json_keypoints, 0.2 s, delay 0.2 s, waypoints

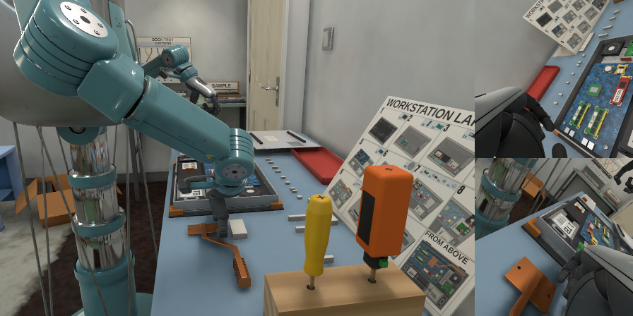R 325 -299 -4, 0 -1 -100, -3 100 -1, 32, tips 15 15 108, 16 80 109, 6 44 73. L 331 138 154, 0 0 -100, -91 42 0, 11, tips 18 -28 106, 17 -65 107, 6 -44 74. Base. Camera 267 -908 348, 15 94 -30, 99 -16 0
{"right": {"points": [325.7, -297.8, 116.4, 326.0, -324.8, -3.3, 324.4, -272.7, -3.8], "thumb": [15.2, 14.7, 107.6], "index": [15.5, 79.8, 109.4], "middle": [6.5, 43.7, 73.0]}, "left": {"points": [330.7, 137.6, 273.8, 316.3, 144.1, 153.8, 344.8, 130.9, 153.8], "thumb": [17.6, -28.2, 106.4], "index": [17.5, -65.4, 107.3], "middle": [6.3, -43.7, 74.2]}, "base": [0.0, 0.0, 0.000]}

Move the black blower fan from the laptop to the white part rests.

{"right": {"points": [325.3, -296.6, 152.8, 325.6, -323.7, 33.1, 324.0, -271.8, 32.6], "thumb": [15.3, 14.5, 107.6], "index": [15.4, 80.2, 109.5], "middle": [6.5, 43.8, 73.2]}, "left": {"points": [330.9, 137.7, 273.9, 316.1, 144.2, 153.9, 345.0, 130.9, 153.8], "thumb": [17.1, -27.8, 106.0], "index": [17.2, -65.5, 107.3], "middle": [6.3, -43.7, 74.3]}, "base": [0.1, 0.6, 0.000]}
